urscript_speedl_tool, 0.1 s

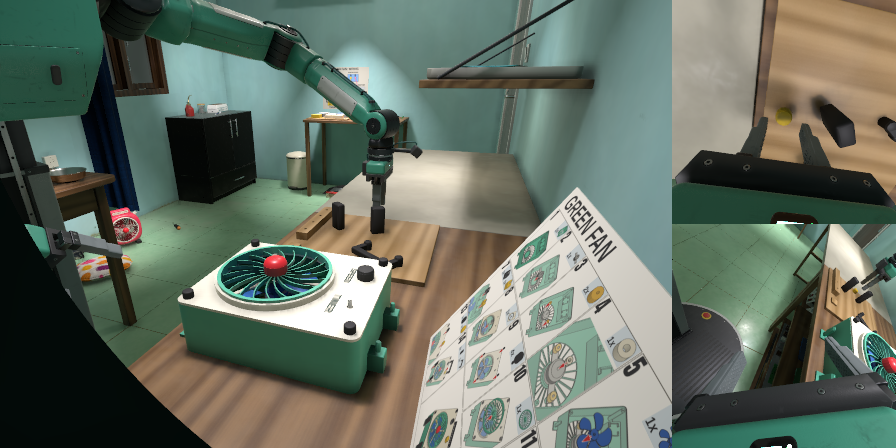R -398 290 523, 36 57 74, 79 -61 9, 110. L 114 326 964, 0 100 0, -33 0 -94, 44. Base. Camera 1153, 0 37 93, 100 1 0

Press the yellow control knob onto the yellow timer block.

speedl(in_tool([0.000, 0.000, 0.000, 0.00, 0.00, 0.00]), a=5) # right
rq_move(0) # right
speedl(in_tool([0.000, -0.002, 0.005, 0.00, 0.00, 0.00]), a=5) # left
rq_move(152) # left
set_base([0.000, 0.000, 0.00])
